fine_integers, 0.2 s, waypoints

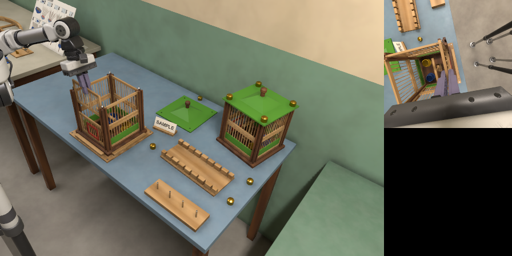R 541 -8 271, 0 -26 -97, -100 1 0, 5. Base. Camera 13 -886 889, 63 46 -63, 63 -77 7
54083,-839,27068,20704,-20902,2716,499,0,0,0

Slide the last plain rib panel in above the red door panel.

54030,-927,24069,20714,-20922,2718,0,-2,-4,0
